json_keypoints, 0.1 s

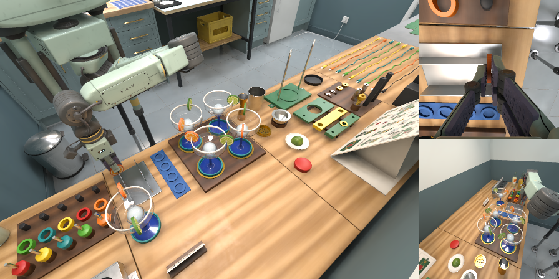R 488 -174 76, 0 -1 -100, -97 24 -1, 6. Base. Camera 986 -236 605, -46 49 -74, 76 64 -5
{"arm": {"points": [487.1, -173.6, 196.2, 500.2, -177.4, 76.2, 475.3, -171.3, 76.1]}, "base": [0.0, 0.0, 0.000]}

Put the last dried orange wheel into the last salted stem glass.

{"arm": {"points": [487.7, -169.4, 233.2, 501.4, -173.5, 113.2, 475.2, -166.9, 113.1]}}
